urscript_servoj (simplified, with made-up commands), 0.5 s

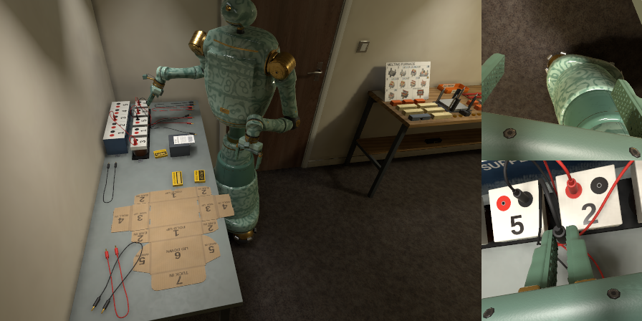R joints -41 14 44 130 53 -81 44, 197 -529 161, 43 -32 -84, -66 -75 -5, 11. L joints -14 15 -9 132 55 -127 63, 282 237 121, 19 -1 -98, 0 -100 1, 110. Torso joints 479. Base. Camera 1256 755 1036, -67 -38 -64, -53 84 6
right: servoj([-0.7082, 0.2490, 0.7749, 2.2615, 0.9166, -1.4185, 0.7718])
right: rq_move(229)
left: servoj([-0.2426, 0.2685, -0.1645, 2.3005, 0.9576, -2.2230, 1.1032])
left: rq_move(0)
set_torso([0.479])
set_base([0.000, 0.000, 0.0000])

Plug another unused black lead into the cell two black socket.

right: servoj([-0.6755, 0.2907, 0.8053, 1.9444, 0.8219, -0.9156, 0.3753])
right: rq_move(255)
set_base([0.000, 0.000, -0.0001])
